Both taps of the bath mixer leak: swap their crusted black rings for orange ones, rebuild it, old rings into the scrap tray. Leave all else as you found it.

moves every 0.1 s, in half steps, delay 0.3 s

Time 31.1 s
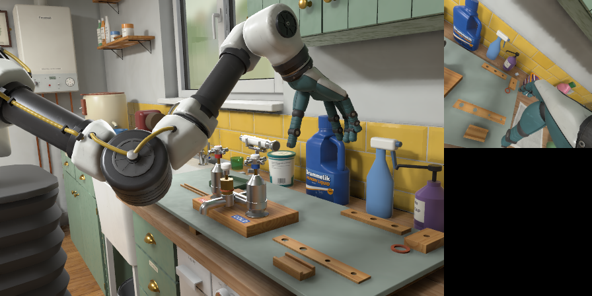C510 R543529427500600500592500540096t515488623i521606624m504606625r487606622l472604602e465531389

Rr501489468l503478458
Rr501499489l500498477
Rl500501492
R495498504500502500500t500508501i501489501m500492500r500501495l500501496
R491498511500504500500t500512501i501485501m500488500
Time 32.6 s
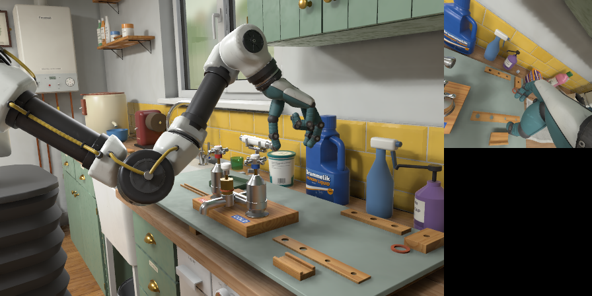C510 R534534449500600500599500517054t515512624i524581625m507582625r490540566l478539560e460543420

R454518597498532501500
R458516590498530501500
R465512573497524499500
R474508550499516498500
R485504530500510500500
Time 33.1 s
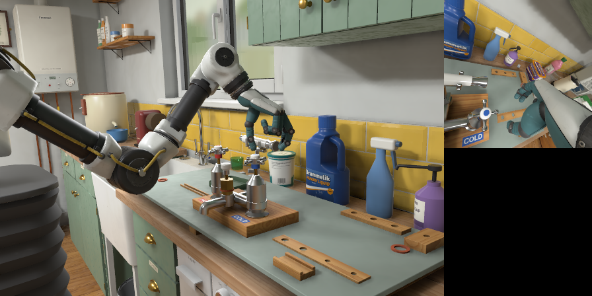C510 R523540473499600501599501490050t515514624i524579625m507579625r490540566l479539560e446544450

R491500511
R495498504
hold
hold
hold
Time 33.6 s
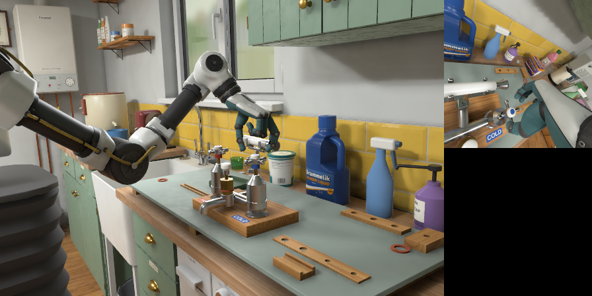C510 R519542484499600500597500477050t515514624i524579625m507579625r490540566l479539560e440542460

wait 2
R497506499
R499520496501498497500
R497538497
R497546499
R496540501
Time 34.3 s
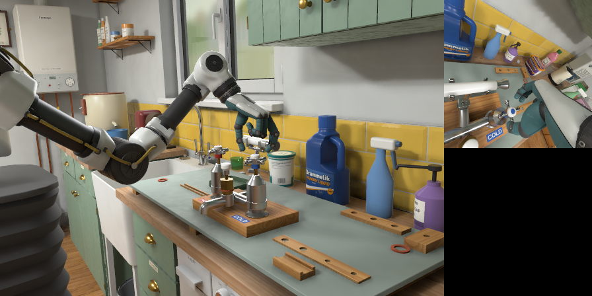C510 R519542485499600500597501477050t515514624i524579625m507579625r490540566l479539560e439542460

R496528501
R496512499
hold
hold
Rt500505500i500495500m500495500
